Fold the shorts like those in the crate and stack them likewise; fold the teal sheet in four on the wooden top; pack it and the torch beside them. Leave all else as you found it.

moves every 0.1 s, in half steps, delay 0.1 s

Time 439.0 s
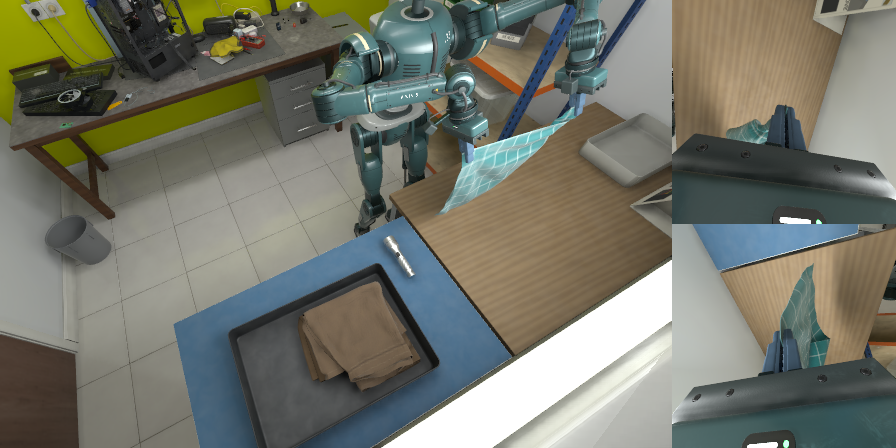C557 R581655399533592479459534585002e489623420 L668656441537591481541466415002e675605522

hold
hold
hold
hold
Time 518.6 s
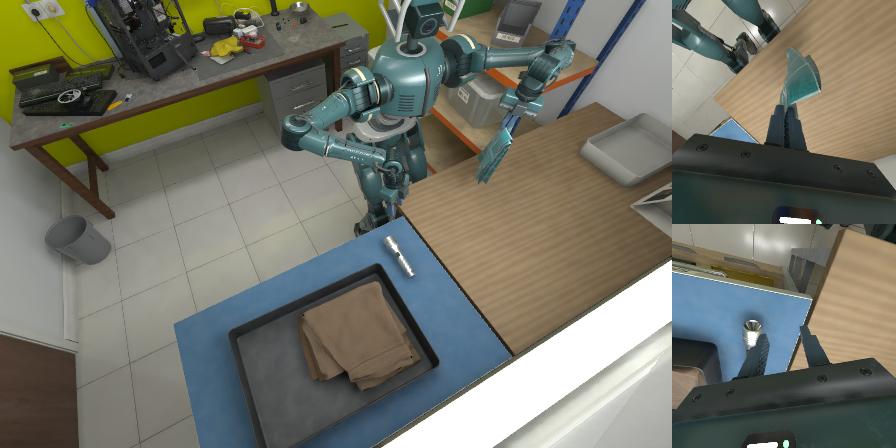C557 R541726409514598490562499578044e462655432 L631684459490599504591511459003e680652513

hold
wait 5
B498496499
B494490499
B490483498
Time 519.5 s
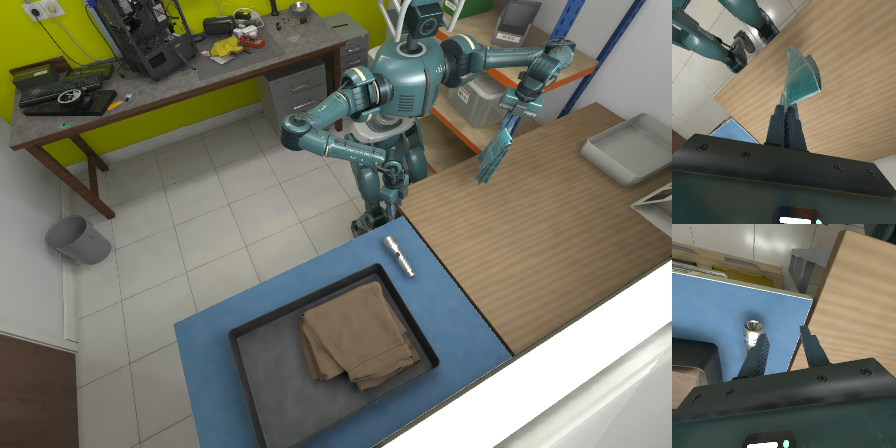C557 R540726410514599490562500578044e461655432 L630684459490599504591511459003e680652513

B487477497
B484472495
B482469495
B481467495
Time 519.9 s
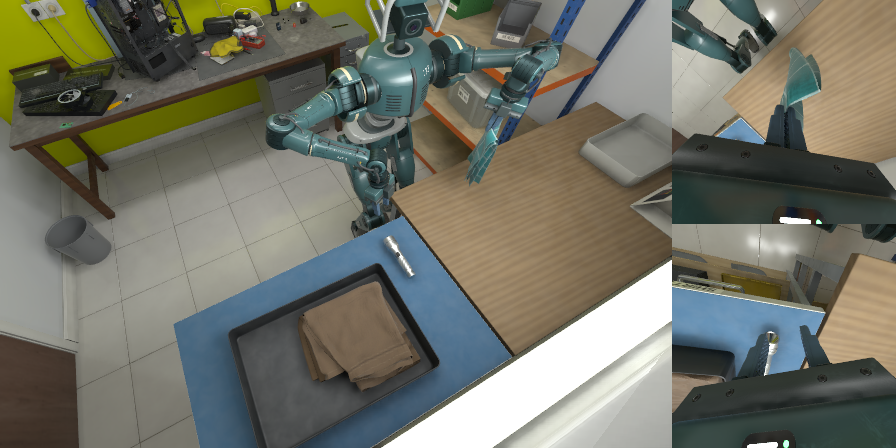C557 R527726411514599490563500578044e450655434 L617684459490599504590511458003e669652513

B481466495
B481466495
B482468495
B484472495
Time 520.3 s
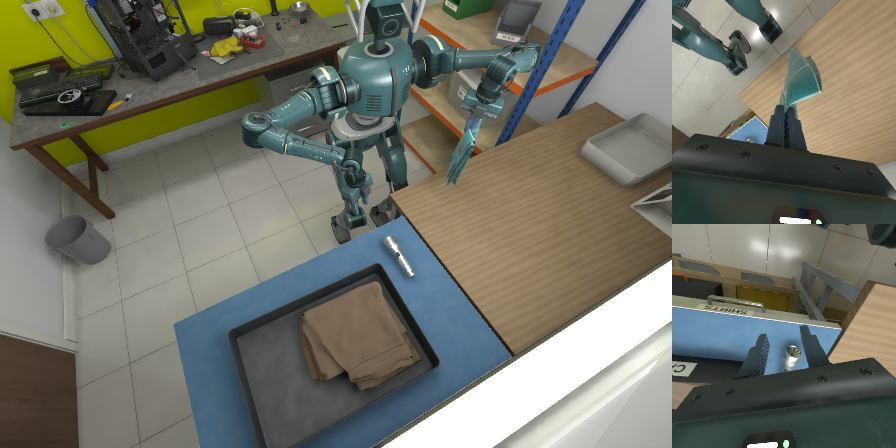C557 R508726412514598489564499577044e432655436 L599684459490599504590511457003e652652512

B486477496
B490483498
B494490499
B498496499
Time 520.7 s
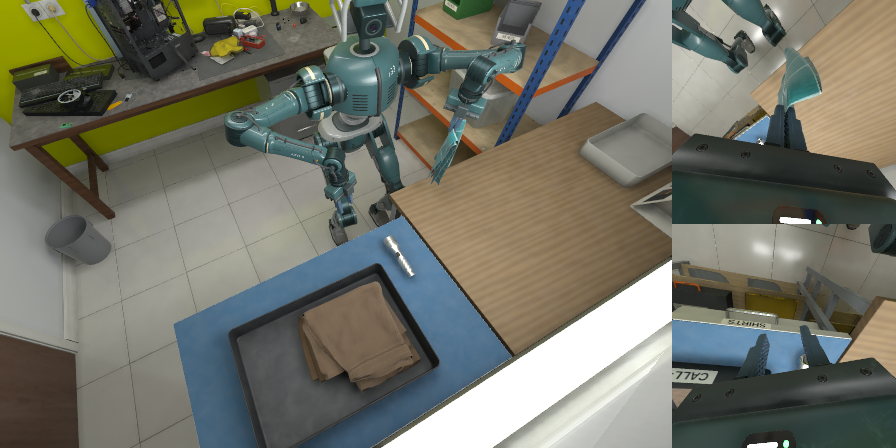C557 R496725414514598489565499576044e419655439 L588684459491599504589510456003e640652512

B501499499
B503497498
B504494497
B504492496
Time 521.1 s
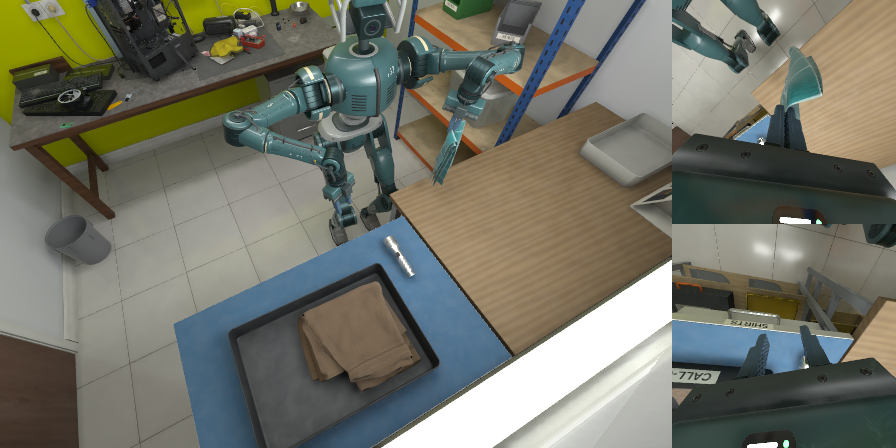C557 R495725413513598489565500576044e417655439 L587684458490599504589511456003e639652511

B506490494
B508488493
B509486492
B510483491
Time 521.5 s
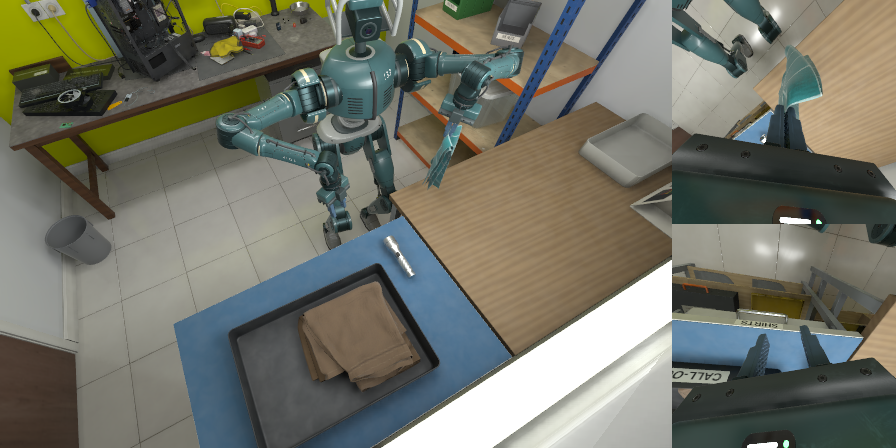C557 R490726409513598489567500575044e413655436 L582684452490599505588511454003e636652505

B511481489
B513479488
B514478487
B515476486
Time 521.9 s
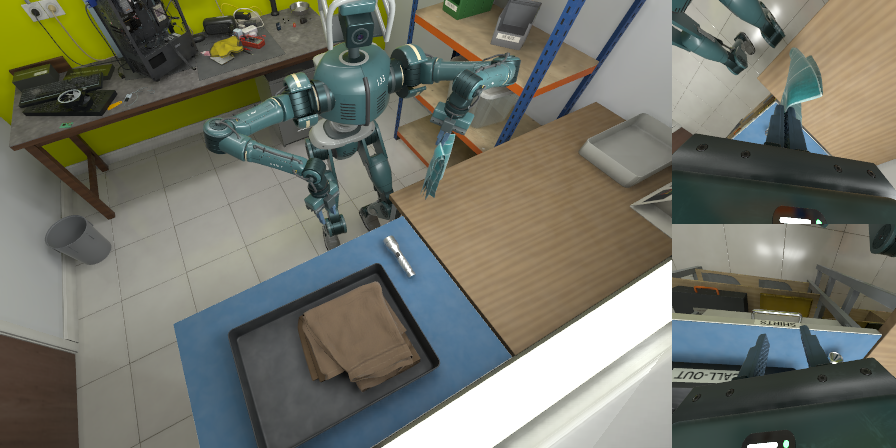C557 R480725401513598488569500572044e404655432 L574684442491599505587511451003e629652494

B516474485
B518473484
B519471483
B519469482
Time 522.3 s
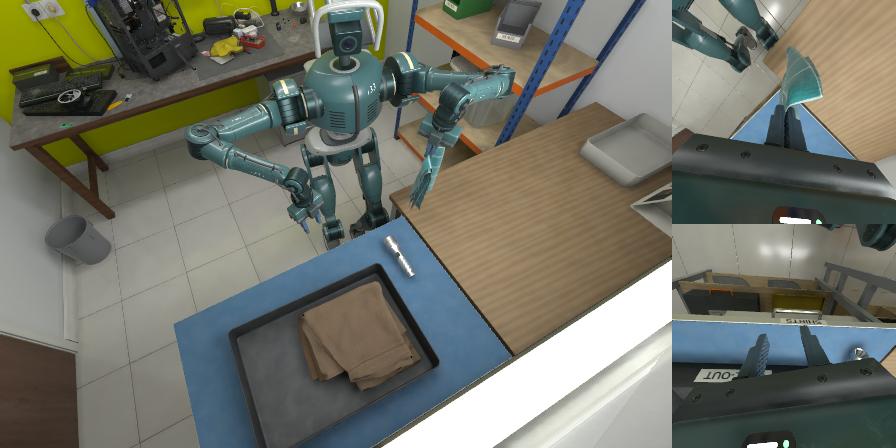C557 R467725392512598488572499569044e393655426 L562684429491599505584511447003e620652478

B520467482
B521467481
B522465480
B522464479
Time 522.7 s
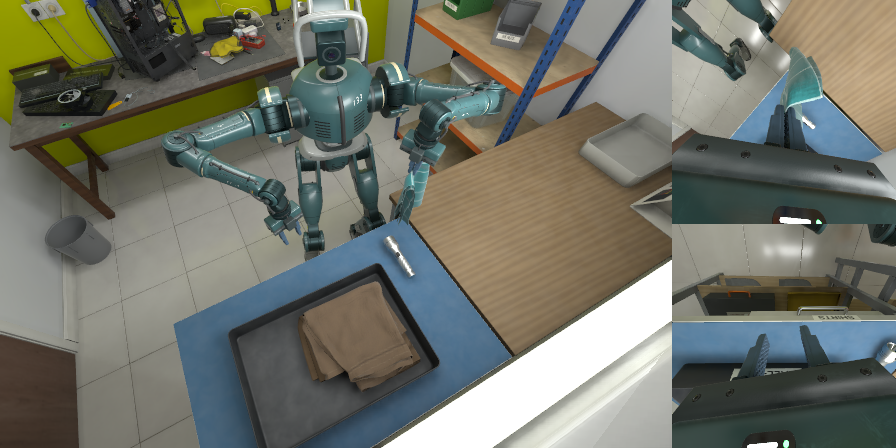C557 R449726381512598487576499565044e378655420 L547684412491599506581511442003e608652459

B523463479
B524462478
B524461478
B525460477
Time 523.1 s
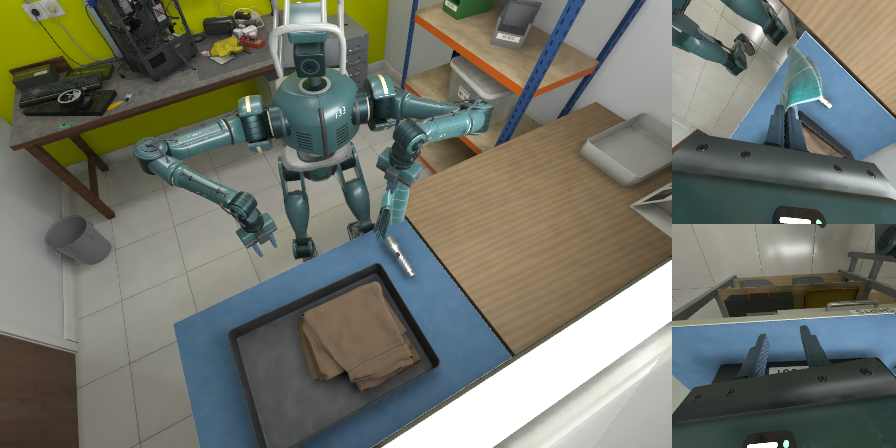C557 R429725370511598486580500560044e360655413 L528684395492599506577511437003e592652438

B525460477
B526459476
B525459476
B526458476
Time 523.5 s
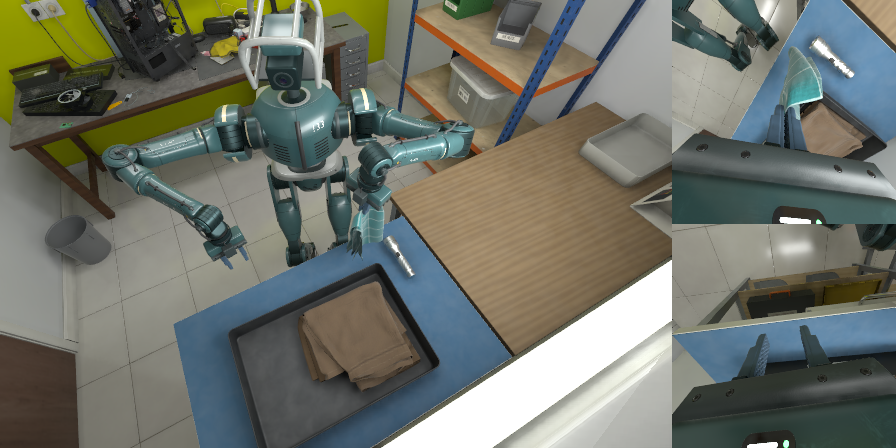C557 R406726360510598486584499554044e341655407 L507684377492599507573511432003e573652416

B526458477
B526458476
B525459476
B525459477
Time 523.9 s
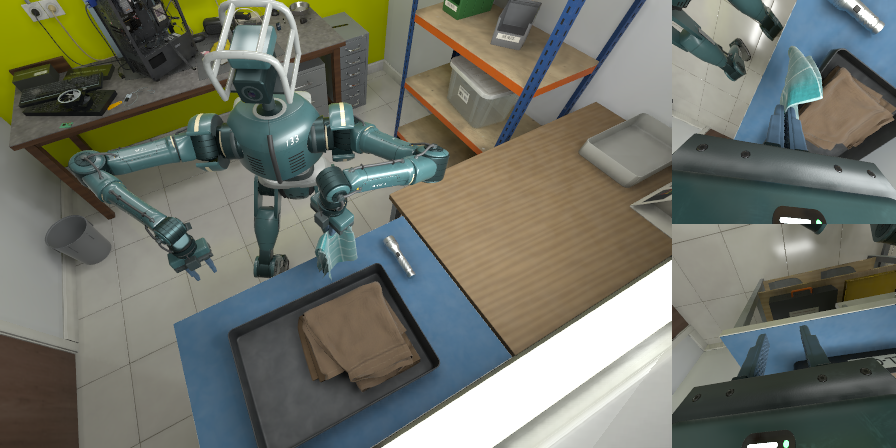C557 R381726350509598485588499548044e320655403 L483684361493599508568511427003e552652394

B525459477
B525459477
B525460477
B525461477
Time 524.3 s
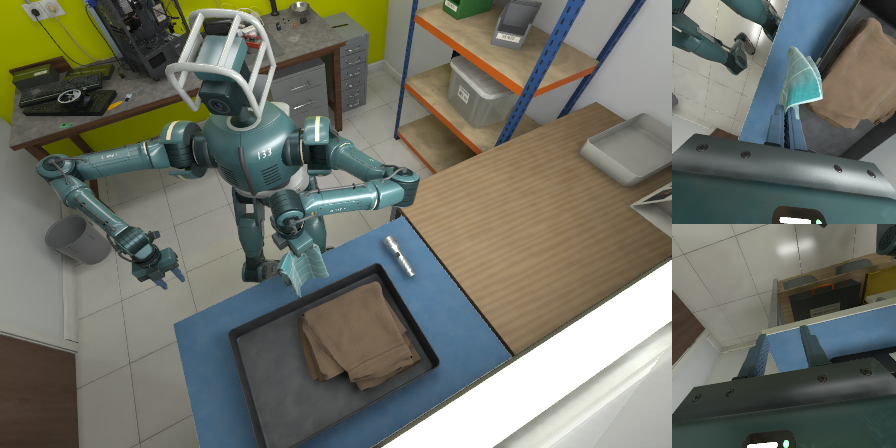C557 R357726343508598485591499542044e299655400 L459684347493599508562511423003e531652375

B524461477
B523462479
B523464479
B522465480
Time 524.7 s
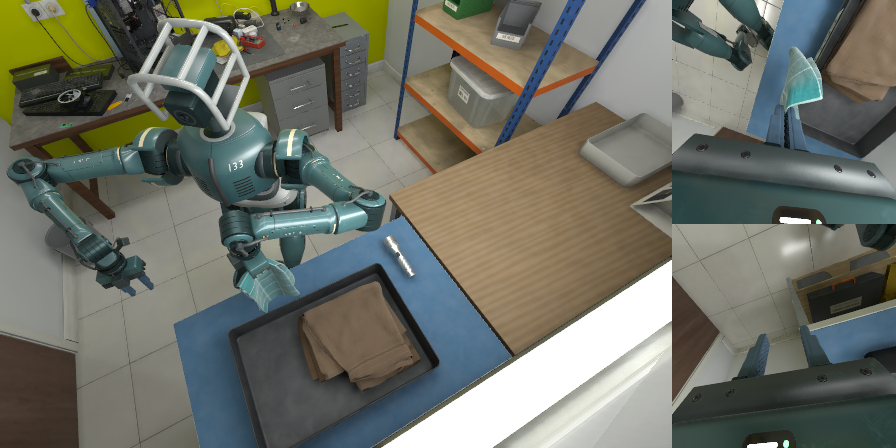C557 R334726338507598484593499536044e279655399 L436684335494599508557511419003e509652358

B521466480
B520467481
B519469482
B519470483
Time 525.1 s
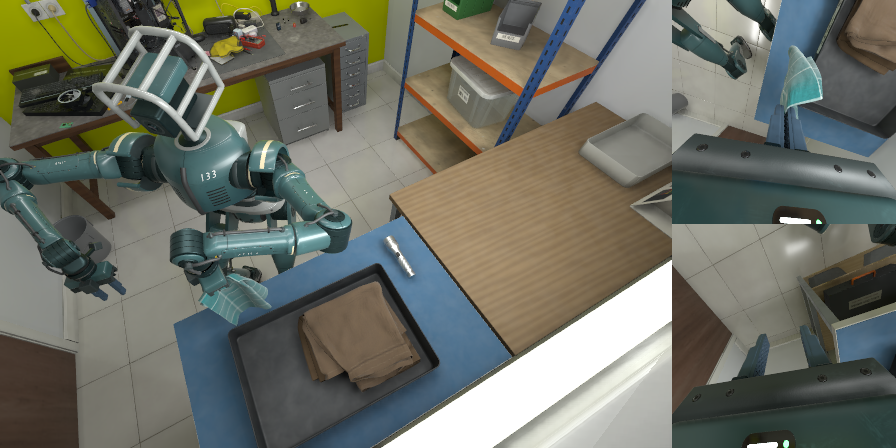C557 R313726335506598484595499530044e262655398 L414684326494599509552511415003e488652344

B518472484
B517474485
B515476486
B514477487
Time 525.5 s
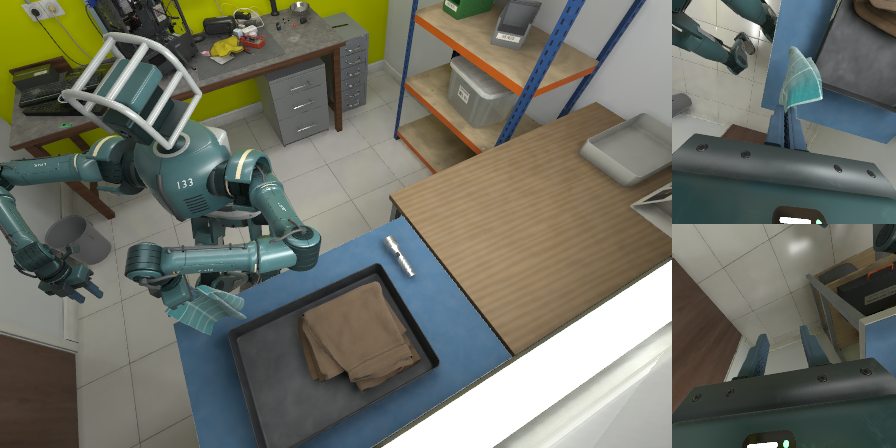C557 R296726333505598483597499526044e247655399 L397684319495599509548511413003e471652334

B513479488
B512481489
B511483490
B510485492
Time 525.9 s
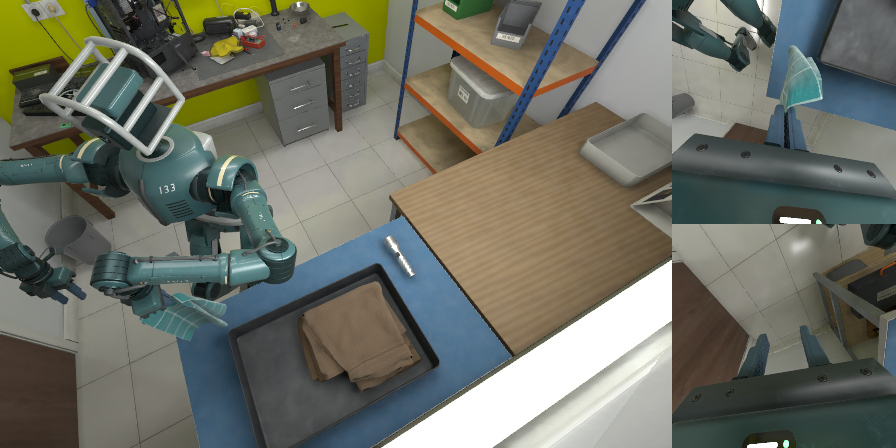C557 R283726333504598483597499522044e236655400 L384684315495599509545511411003e458652327

B508487493
B507489494
B505492495
B504494496
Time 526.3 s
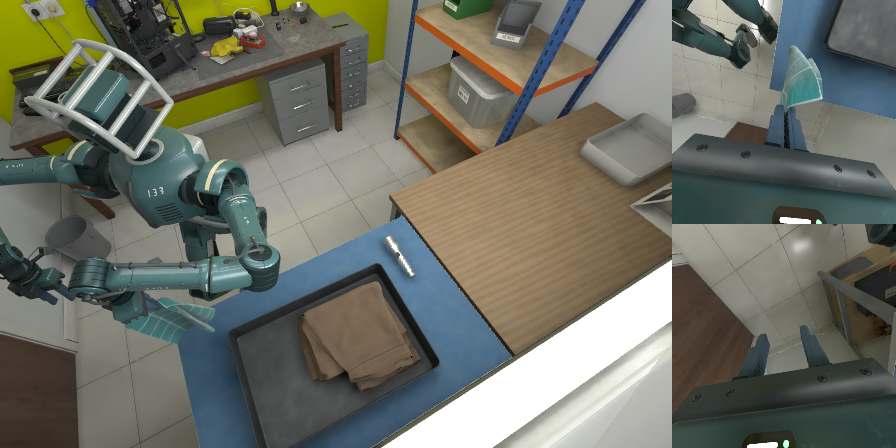C557 R275726332504598483598499520044e229655401 L376684313495599509543511410003e449652323

B503496497
hold
hold
hold
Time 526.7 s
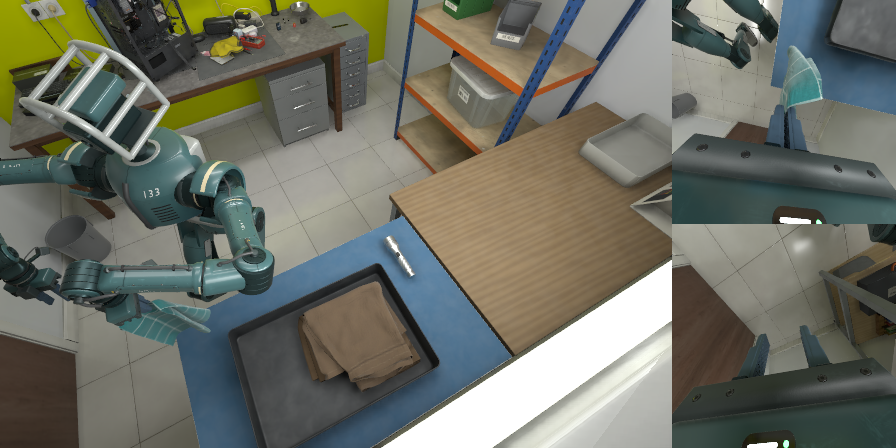C557 R273726332504598483598499520044e227655401 L373684312495599509543511410003e446652321

hold
hold
hold
hold
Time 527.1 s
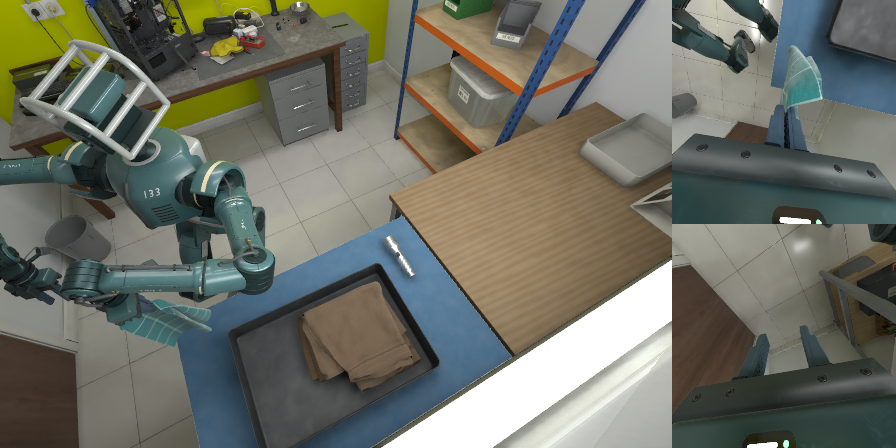C557 R273726332504598483598499520044e227655401 L373684312495599509543511410003e446652321

hold
hold
hold
hold
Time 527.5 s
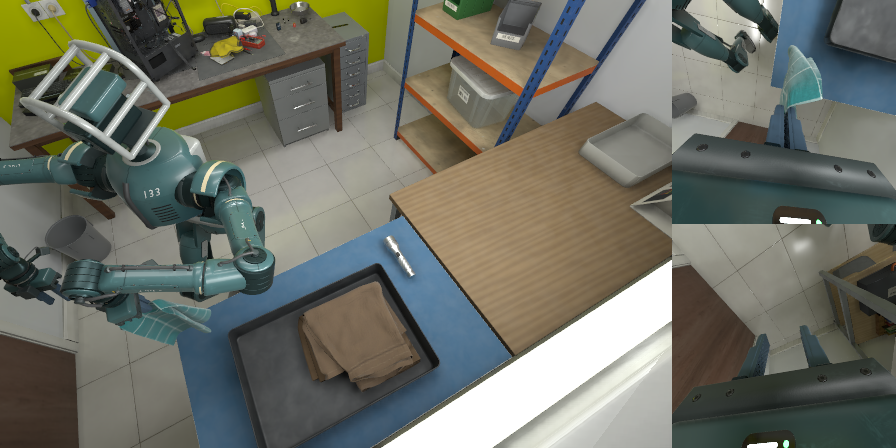C557 R273726332504598483598499520044e227655401 L373684312495599509543511410003e446652321

hold
hold
hold
L523502515
L543502530
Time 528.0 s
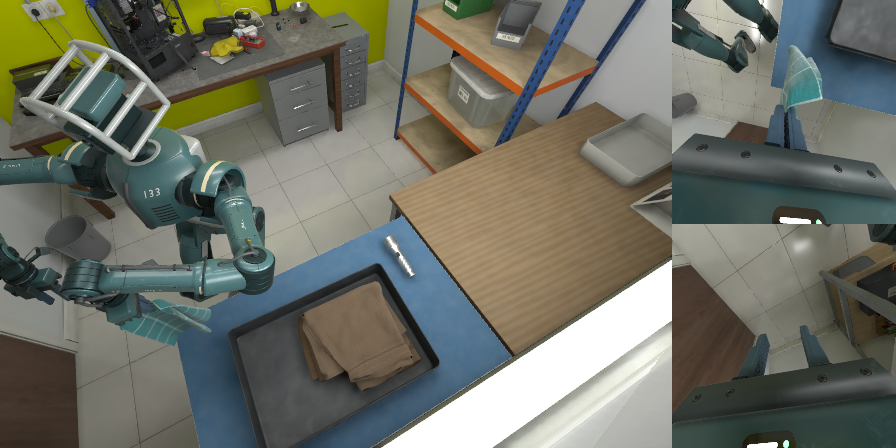C557 R273726332504598483598499520044e227655401 L373684312495599509543511410003e446652321

L554502537
L553502535
L553504535499500498500
L553504535
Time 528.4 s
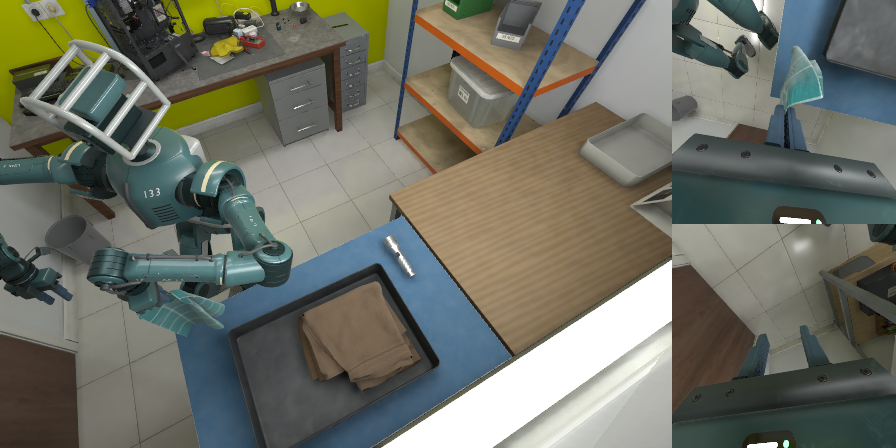C557 R273726332504598483598499520044e227655401 L384685319495599509543510410003e456655327

L557504528502500499500
L564506522
L567510519
L568510521502500501500
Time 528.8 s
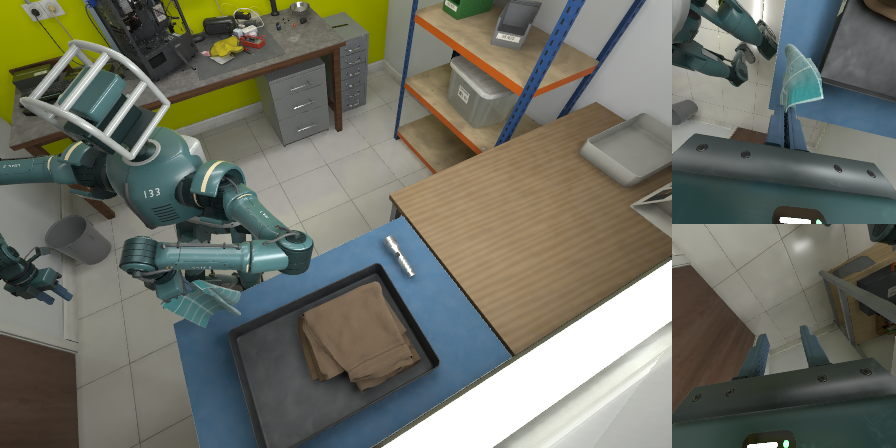C557 R273726332504598483598499520044e227655401 L396686325495599510543511410003e467658335

L568508521
L567508519
L565508519502502499500
L562508516
